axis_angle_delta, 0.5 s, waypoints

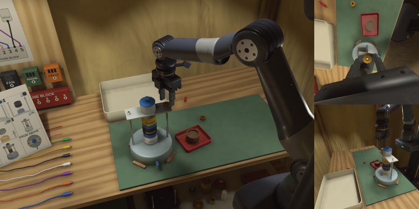R 527 286 1073, 0 0 -100, -89 -45 0, 42. Base. Camera -299 498 1761, 75 -16 -64, -24 -97 -5

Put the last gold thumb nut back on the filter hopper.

position: 3.9 -6.1 -0.1; rotation: 0.00 0.01 1.00 20.6
base: 0.0 0.0 0.0
